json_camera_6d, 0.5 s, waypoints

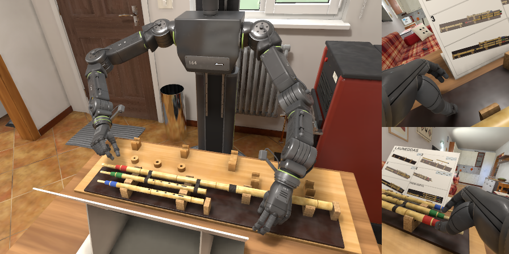R -256 94 827, 53 85 3, -27 20 -94, 12, tips 12 22 105, 13 57 106, 6 37 59, -8 34 54, -18 34 48. L 181 245 659, -35 77 54, 28 -46 84, 53, tips 8 -6 104, 20 -71 105, 5 -71 105, -8 -34 55, -18 -33 50. Base. Camera 632, -4 -82 -57
{"right": {"position": [-0.256, 0.094, 0.827], "rotation": [0.801, -0.493, -0.340, -0.274, 0.203, -0.940], "gripper": 0.012, "thumb": [0.012, 0.022, 0.105], "index": [0.013, 0.057, 0.106], "middle": [0.006, 0.037, 0.059], "ring": [-0.008, 0.034, 0.054], "little": [-0.018, 0.034, 0.048]}, "left": {"position": [0.181, 0.245, 0.659], "rotation": [-0.895, -0.444, 0.050, 0.277, -0.463, 0.842], "gripper": 0.053, "thumb": [0.008, -0.006, 0.104], "index": [0.020, -0.071, 0.105], "middle": [0.005, -0.071, 0.105], "ring": [-0.008, -0.034, 0.055], "little": [-0.018, -0.033, 0.050]}, "base": [0.000, 0.000, 0.000]}

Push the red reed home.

{"right": {"position": [-0.268, 0.002, 0.849], "rotation": [0.877, -0.261, -0.404, -0.275, 0.417, -0.866], "gripper": 0.012, "thumb": [0.012, 0.022, 0.105], "index": [0.012, 0.056, 0.106], "middle": [0.005, 0.037, 0.062], "ring": [-0.008, 0.034, 0.055], "little": [-0.018, 0.034, 0.050]}, "left": {"position": [0.214, 0.148, 0.655], "rotation": [-0.907, -0.412, 0.087, 0.273, -0.417, 0.867], "gripper": 0.052, "thumb": [0.013, -0.006, 0.104], "index": [0.020, -0.071, 0.105], "middle": [0.005, -0.071, 0.105], "ring": [-0.008, -0.034, 0.055], "little": [-0.018, -0.033, 0.050]}, "base": [0.000, 0.000, 0.000]}
